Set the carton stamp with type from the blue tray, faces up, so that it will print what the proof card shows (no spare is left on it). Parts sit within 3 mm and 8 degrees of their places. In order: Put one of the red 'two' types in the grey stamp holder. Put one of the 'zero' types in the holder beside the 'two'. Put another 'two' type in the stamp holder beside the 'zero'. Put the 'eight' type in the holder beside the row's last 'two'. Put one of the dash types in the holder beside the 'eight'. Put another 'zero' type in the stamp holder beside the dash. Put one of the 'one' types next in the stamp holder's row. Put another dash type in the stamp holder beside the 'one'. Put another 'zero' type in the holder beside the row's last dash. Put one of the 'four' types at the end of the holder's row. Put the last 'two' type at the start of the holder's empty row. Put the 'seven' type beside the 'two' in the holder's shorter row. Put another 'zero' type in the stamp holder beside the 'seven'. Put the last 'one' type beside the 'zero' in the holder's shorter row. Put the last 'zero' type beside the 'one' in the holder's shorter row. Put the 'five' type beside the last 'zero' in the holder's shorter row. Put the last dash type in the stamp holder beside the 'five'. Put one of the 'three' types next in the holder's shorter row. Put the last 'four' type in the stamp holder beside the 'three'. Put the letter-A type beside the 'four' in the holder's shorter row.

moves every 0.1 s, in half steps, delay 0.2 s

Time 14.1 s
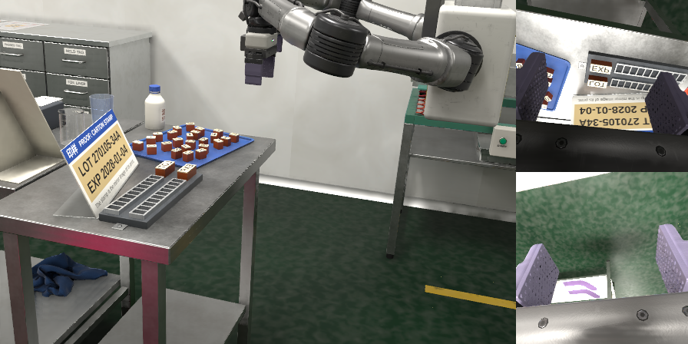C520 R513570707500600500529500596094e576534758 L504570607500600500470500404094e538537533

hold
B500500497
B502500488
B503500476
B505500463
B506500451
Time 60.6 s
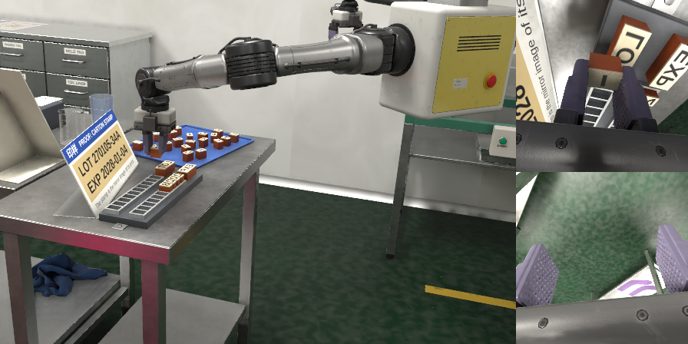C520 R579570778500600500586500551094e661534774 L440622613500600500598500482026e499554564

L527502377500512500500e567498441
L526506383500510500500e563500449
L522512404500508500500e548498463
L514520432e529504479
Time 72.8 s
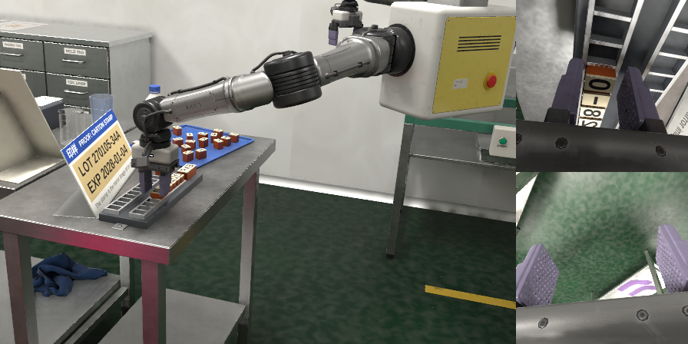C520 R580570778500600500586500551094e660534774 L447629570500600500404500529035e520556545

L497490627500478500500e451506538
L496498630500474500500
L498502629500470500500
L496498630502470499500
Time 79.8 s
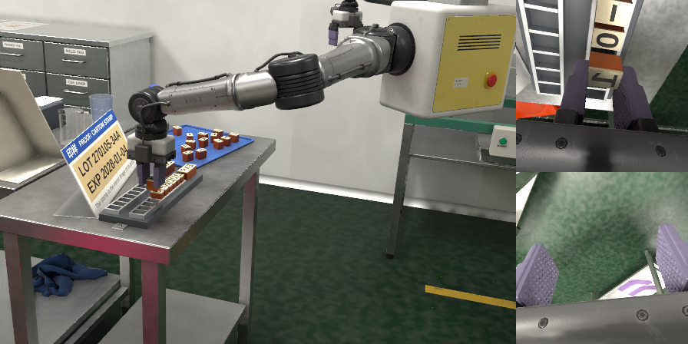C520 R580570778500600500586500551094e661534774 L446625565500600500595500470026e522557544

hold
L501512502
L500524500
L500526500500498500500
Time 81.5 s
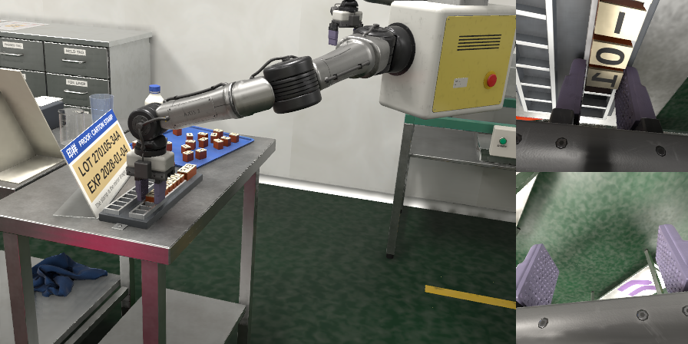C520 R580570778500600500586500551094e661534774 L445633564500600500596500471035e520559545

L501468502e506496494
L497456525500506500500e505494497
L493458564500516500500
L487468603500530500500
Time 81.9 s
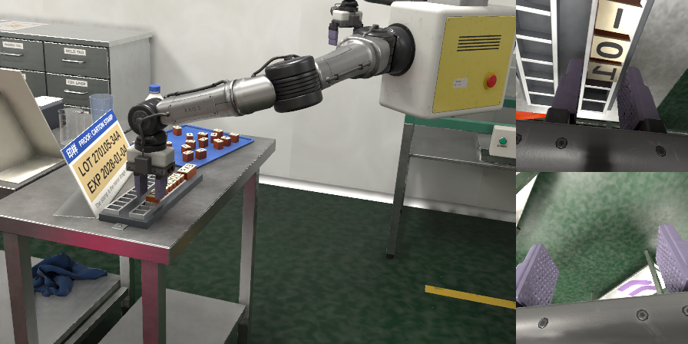C520 R580570778500600500586500551094e661534774 L446629564500600500596500471035e520558544

L484486621500544500500
L482496629500560500500e443496545
L484500628500570500500e442498550
L485500630500576500500e437502561
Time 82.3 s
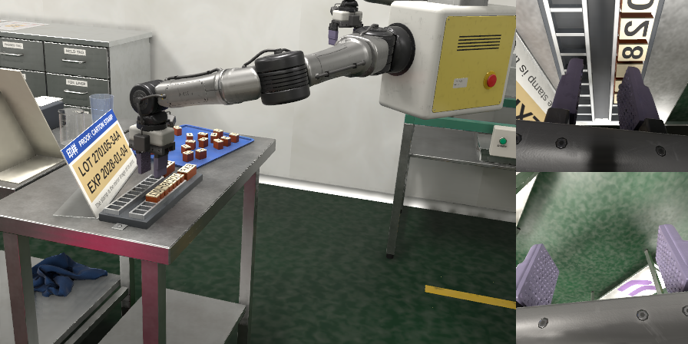C520 R579570778500600500586500551094e660534774 L443624585500600500586500449035e515556548

L485498630500578500500e437496565
L483500631500578500500e437490573
L483502631500578500500e438494581
L483498631500578500500
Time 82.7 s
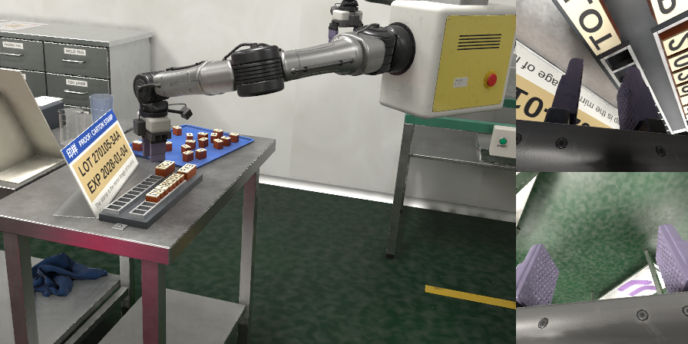C520 R580569778500600500586500551094e660533774 L440624608500600500553500415035e502556560

L483498631500578500500
L485500630500578500500
L484500628502576499500
L485500630502578499500
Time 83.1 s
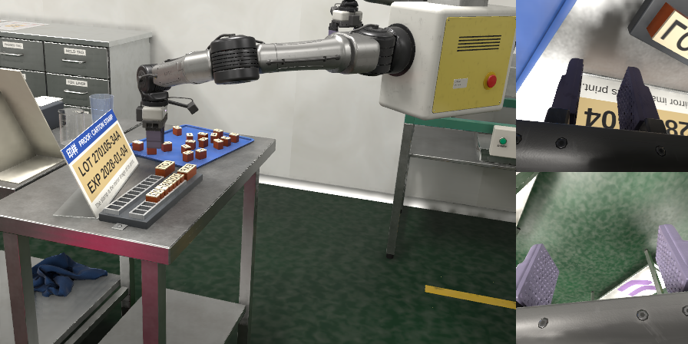C520 R579569778500600500586500551094e660534774 L436624638500600499493499400035e490554578

L484500628501578502500
L485500630501578502500e473496619
L482500629500576500500e482498627
L482502627501568502500e489502630
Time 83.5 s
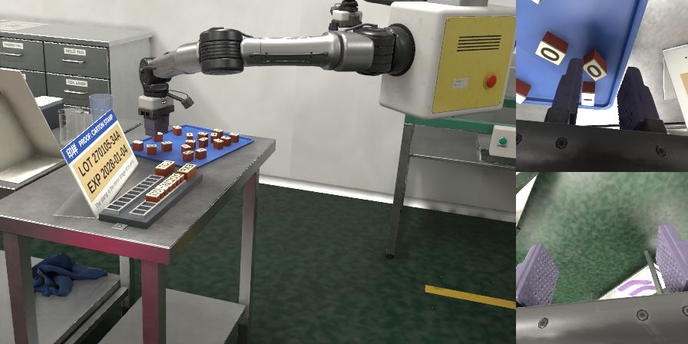C520 R579570778500600500586500551094e660534774 L433624665500600500441500419035e481554600

L485512620501556502500
L489524596501540502500
L494536558500524500500
L496532524498510501500
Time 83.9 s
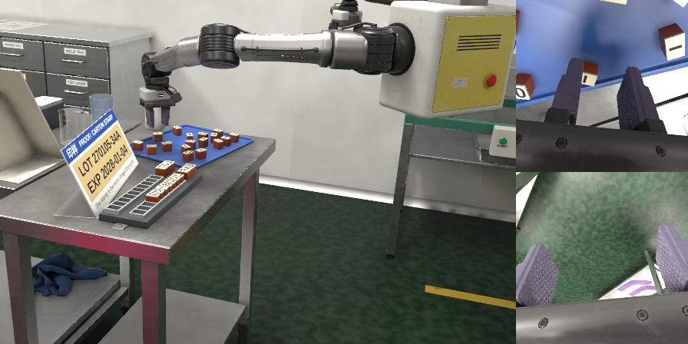C520 R579569778500600500586500551094e660533774 L430625688500600500414500449035e479554627

L498516504
hold
hold
L500500500
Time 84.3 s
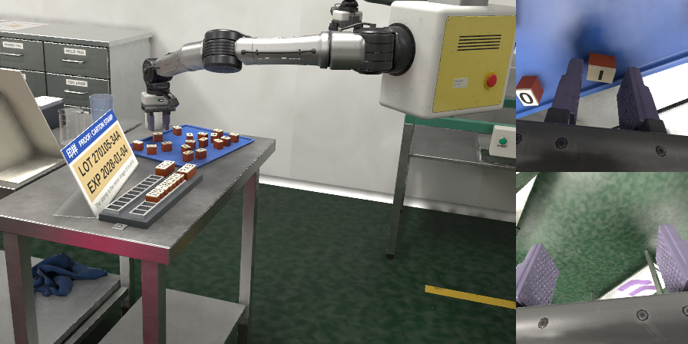C520 R580570778500600500586500551094e660534774 L429630696500600499409500459035e480559638

L500508500
L500522500500502500500
L500532500
L500532500
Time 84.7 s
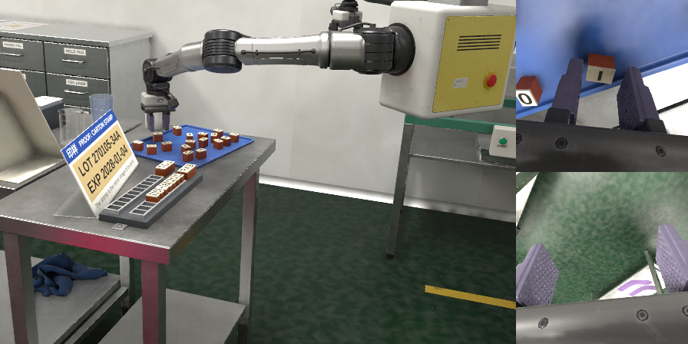C520 R579570778500600500586500551094e660534774 L429631696500600500409500459035e480559638

L499522498
hold
hold
hold
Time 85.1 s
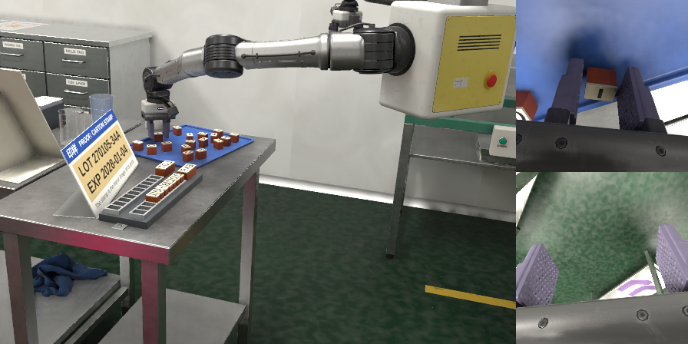C520 R580570778500600500586500551094e660534774 L429637696500600500408500460035e481562639

L500500500500500500496
hold
hold
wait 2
L500500500500500500496
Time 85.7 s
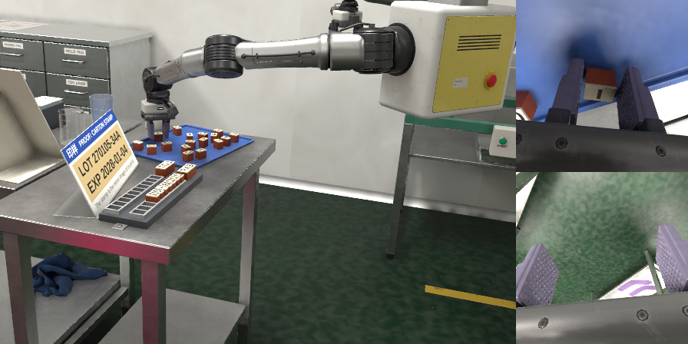C520 R580570778500600500586500551094e660534774 L429637696500600500408500460031e481562639

hold
L500500500500500500496
hold
L500500500500500500496
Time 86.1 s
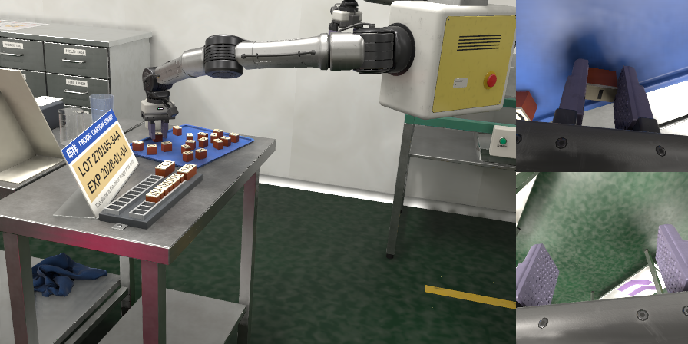C520 R580570778500600500586500551094e660534774 L429637696500600500408500460027e481562639

L500498500
L500496500
L500484500
L500466500
L500448493
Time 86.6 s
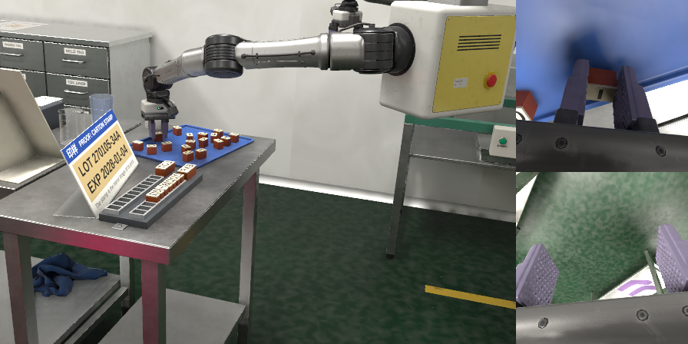C520 R580570778500600500586500551094e660534774 L429636696500600500408500460026e481562639

L502438480
L505444452500502500500e489464434
L510462414500506500500e491468399
L513482381499512498500e498476376
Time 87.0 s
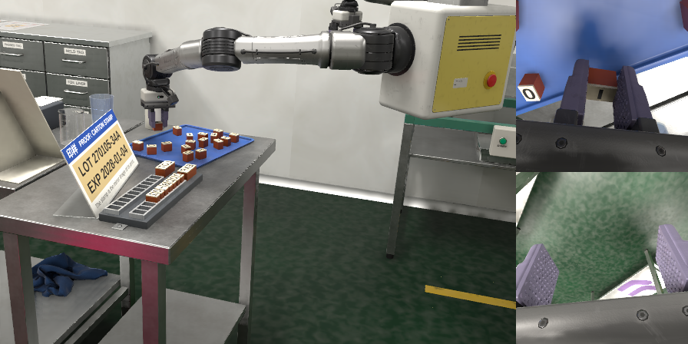C520 R580569778500600500586500551094e661534774 L429625693499600500408499460026e480557634

L515494370501516497500
L514498371502520499500
L514500371500522500500
L514502371499522498500
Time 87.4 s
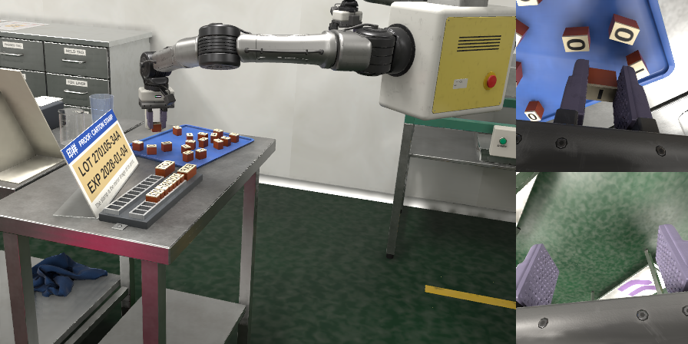C520 R579570778500600500586500551094e660534774 L432622670500600500405500468026e479552611

L515502370499522498500
L514500371500522500500
L514500371500522500500
L514500371500520500500
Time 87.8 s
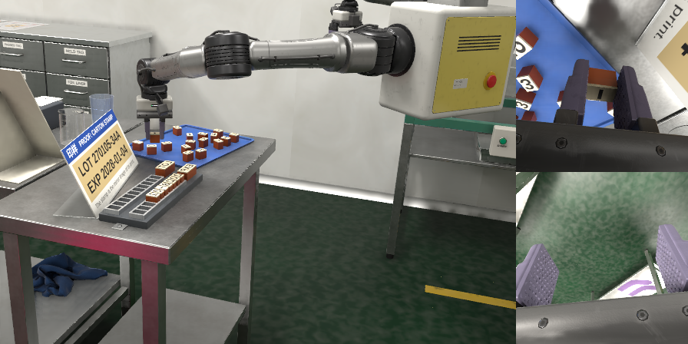C520 R579570778500600500586500551094e661534774 L435622643500600500401500484026e486553587

L514500371500520500500e557510415
L514500371500522500500e557512422
L515502373500522500500e560510427
L515502373498522501500e560508434
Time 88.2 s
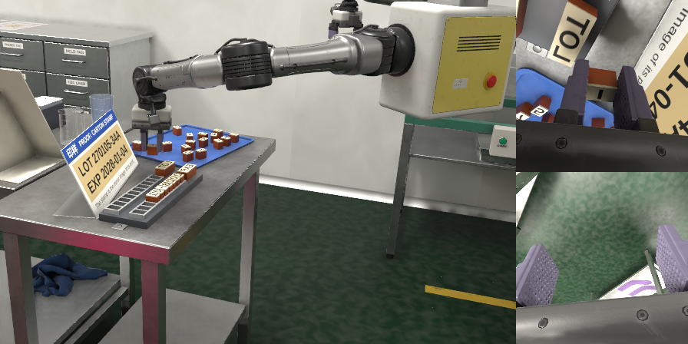C520 R579570778500600500586500551094e661534774 L437622617500600501400500499026e497555567

L515500373498522501500e560510441
L514500371499522498500
L512500372499520498500
L513502374500518500500
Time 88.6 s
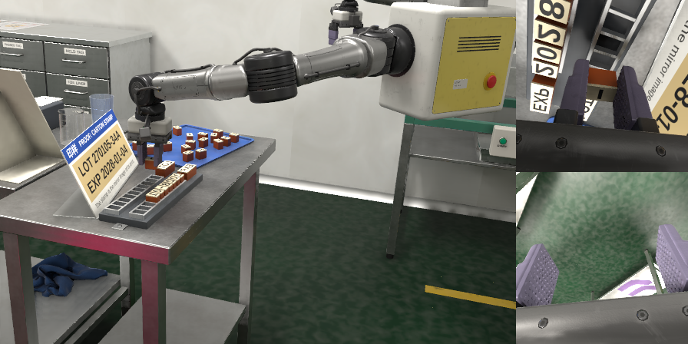C520 R580569778500600500586500551094e660534774 L440622590499600500401499515026e509557553

L513504381500516500500
L512512403500512500500e531508478
L506520435498508501500e519512488
L504518465
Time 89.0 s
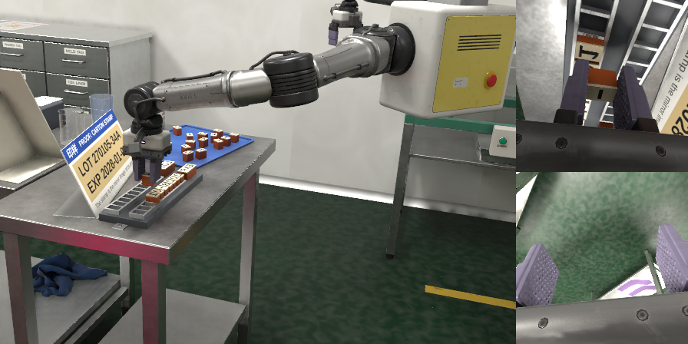C520 R580570778500600500586500551094e661534774 L443622565500600500404500527026e519557545

L501510487
hold
hold
hold
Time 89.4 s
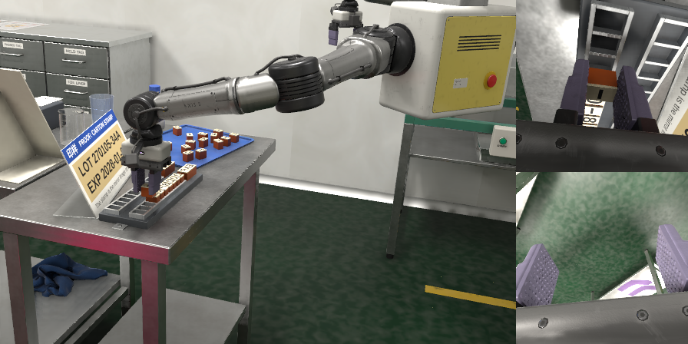C520 R580569778500600500586500551094e661534774 L444625558500600500404500529026e522558544

L498514501
L498526501
L500528500
L500522500
L500518500
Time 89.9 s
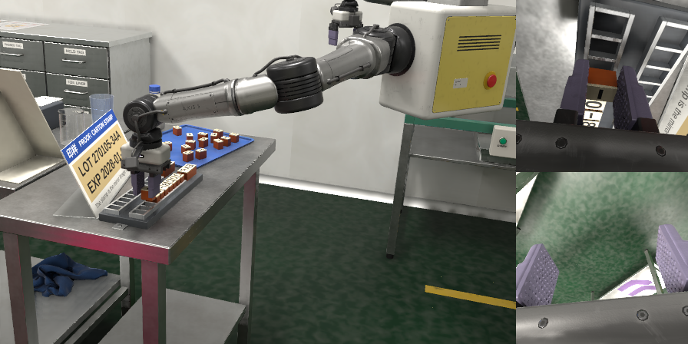C520 R579570778500600500586500551094e660534774 L444628559500600500404500529026e521559544

L500516500
L500512500
L500508500
L500506500
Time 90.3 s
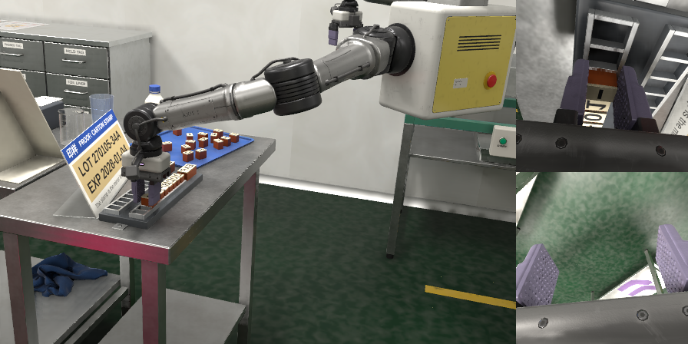C520 R580570778500600500586500551094e660534774 L444632559500600500404500529026e520560545

hold
hold
L500504500500500500510
L500504500500500500509
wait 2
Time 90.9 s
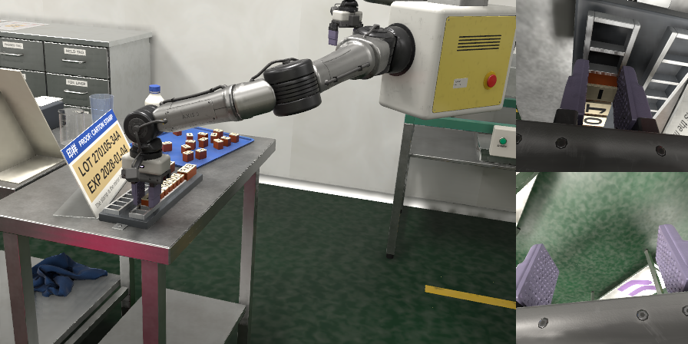C520 R579570778500600500586500551094e660534774 L444633559500600500404500529026e520560545

L500502500
hold
L500486500
L501466502
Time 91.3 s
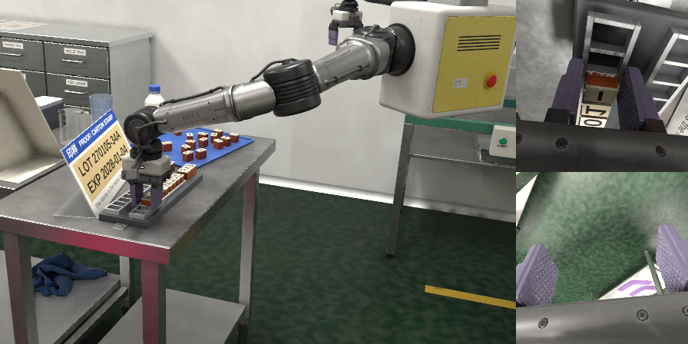C520 R580570778500600500586500551094e660534774 L444634559500600500404500529035e520560545

L496456524500498500500
L490458563500494500500
L484470602500490500500e472494520
L482484622500486500500e458500531
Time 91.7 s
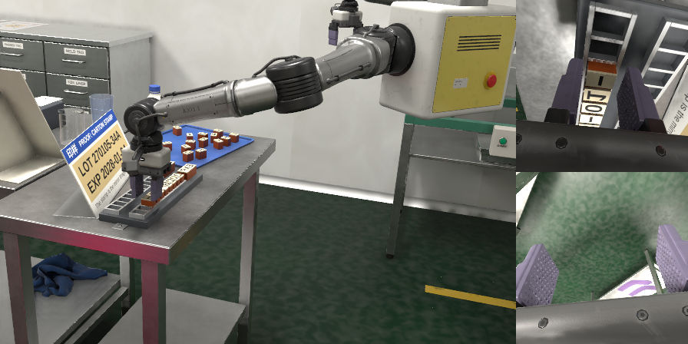C520 R580570778500600500586500551094e660534774 L444628560500600500404500529035e521558544

L482494629500482500500e450502541
L482498629500480500500
L481500632502480499500
L481502632502480499500
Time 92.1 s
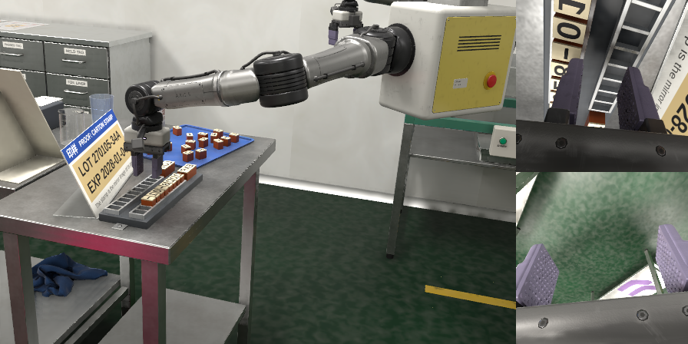C520 R580569778500600500586500551094e660533774 L440624583500600499402500520035e513558550

L482500629500480500500e440496566
L482500629500480500500
L483500631500478500500
L481496632502478499500
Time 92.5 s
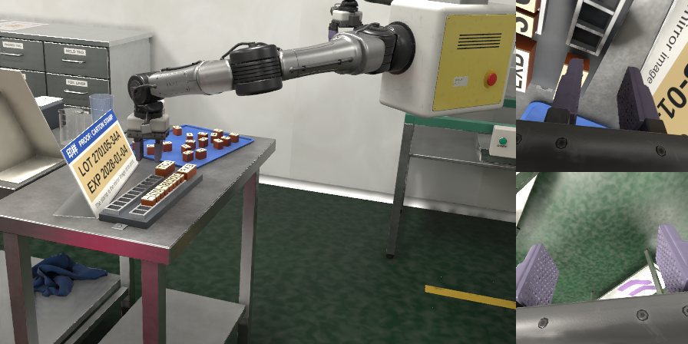C520 R579570778500600500586500551094e661533774 L436624610500600500400500505035e500556563

L480498630500480500500
L480500630500480500500e450488602
L482506627501480502500e456490608
L484512621501482502500e463494610
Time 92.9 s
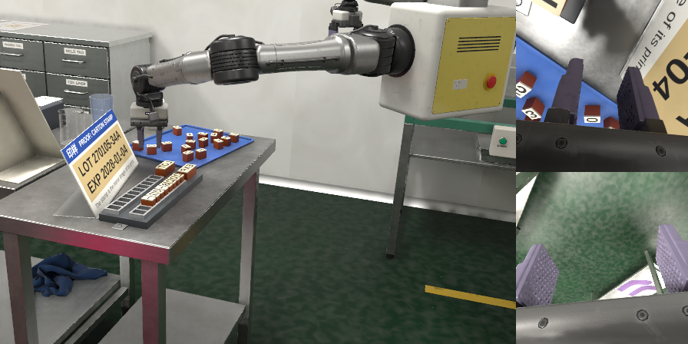C520 R579569778500600500586500551094e660534773 L433624633500600500400500492035e488554581

L488524595500488500500e476502593
L493532556500494500500e485508563
L496530524
L499518506
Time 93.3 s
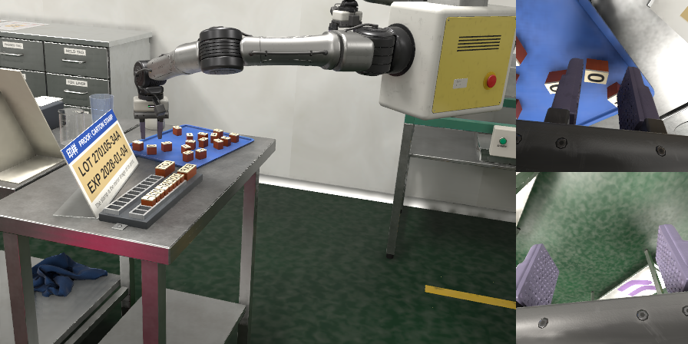C520 R579569778500600500586500551094e660534774 L429626661500600500402500478035e481553603

hold
hold
hold
L500514500500498500500
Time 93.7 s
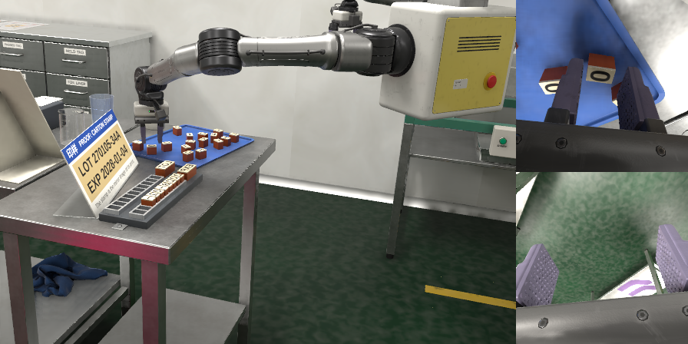C520 R580570778500600500586500551094e660534774 L429630664500600500403500477035e480554607

L500528500
L500534500
L500528500
hold
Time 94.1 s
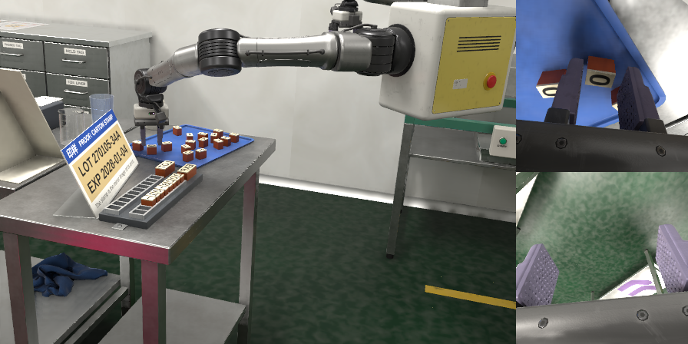C520 R579570778500600500586500551094e660534774 L429633664500600500403500476035e480555608

L500504500
hold
hold
L500500500500500500496
hold
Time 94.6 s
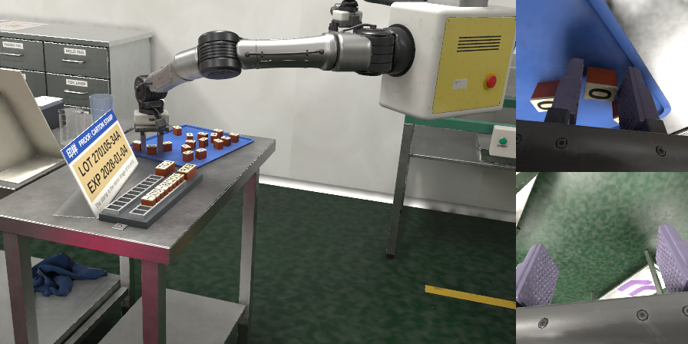C520 R580570778500600500586500551094e660534774 L429637664500600500403500476035e480557609

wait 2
L500500500500500500496
hold
L500500500500500500496
hold
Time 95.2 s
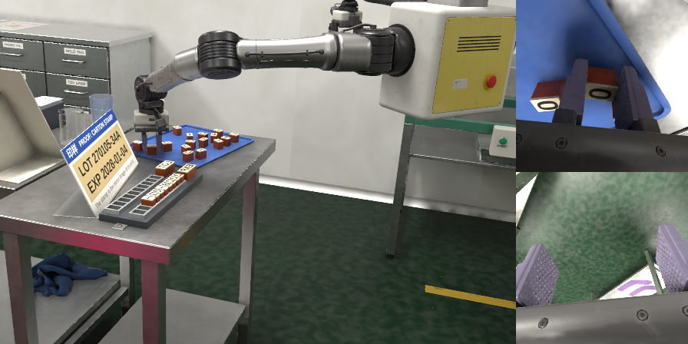C520 R580570778500600500586500551094e660534774 L429637664500600500403500476028e480557609

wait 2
L500498500500500500496
L500496500
L500484500
L500466500
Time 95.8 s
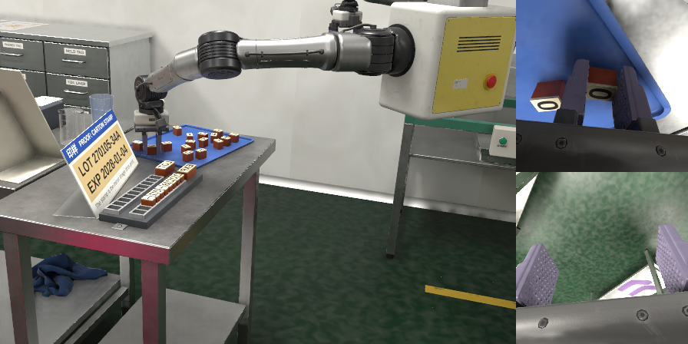C520 R580570778500600500586500551094e660534774 L429637664500600500403500476026e480557609

L500448493
L502438480500502500500
L505444452500504500500
L511462413500508500500
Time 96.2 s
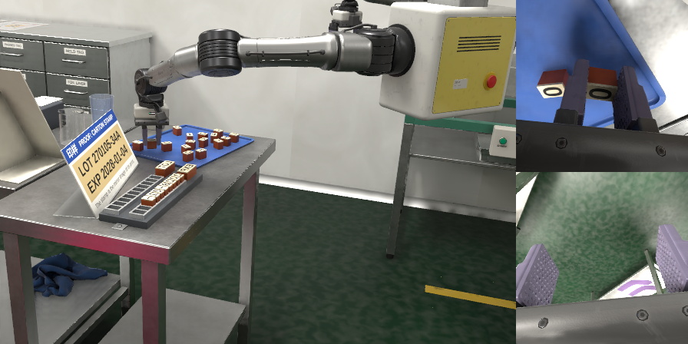C520 R580569778500600500586500551094e660534774 L429630664500600500403500476026e480555607

L516482382499512498500
L517494369499516498500
L515500370500518500500
L515502373500520500500
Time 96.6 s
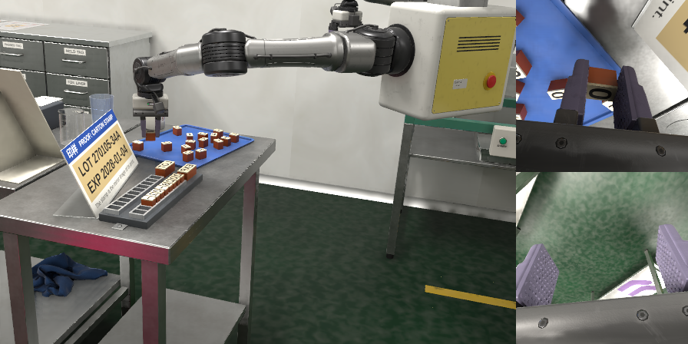C520 R579569778500600500586500551094e660534774 L430622651499600500402499480026e484553590

L515502373499520498500e555510414
L515500370500520500500e558514416
L515500370500520500500e562514421
L515502370500520500500e557514433
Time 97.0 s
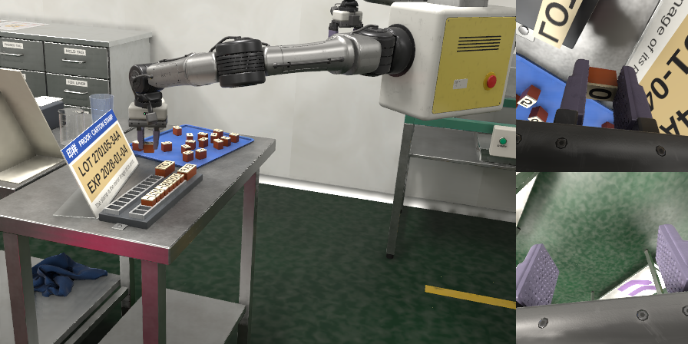C520 R580570778500600500586500551094e661534774 L434622621500600500400500495026e494555570

L515500373499520498500
L515500373500520500500
L515502370500520500500
L515500370500518500500e551506457
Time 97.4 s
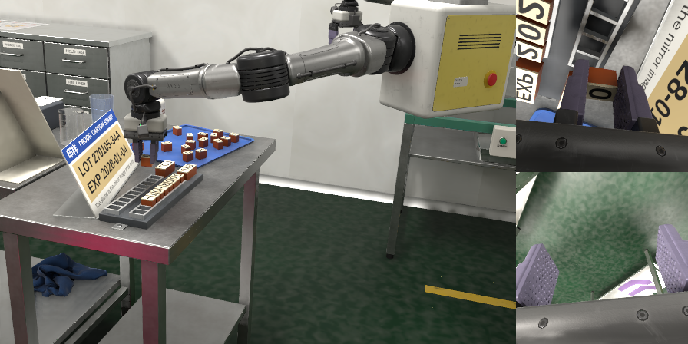C520 R580569778500600500586500551094e661533774 L437622595500600500400500510026e507558556

L514500376498518501500e546506464
L513504381498516501500e537508472
L512510403500512500500e531504481
L508520434500508500500
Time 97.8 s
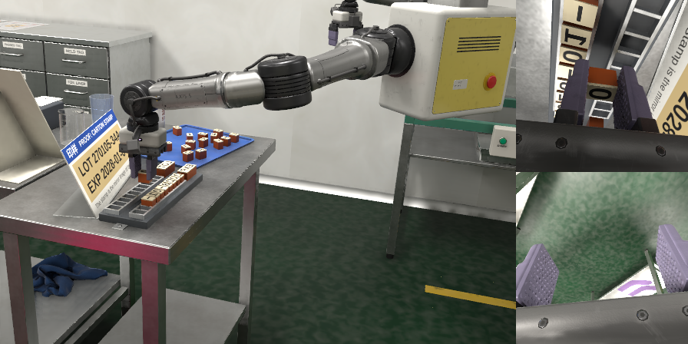C520 R580570778500600500586500551094e660534774 L440622572500600501402500521026e517559547

L504518465
hold
hold
hold
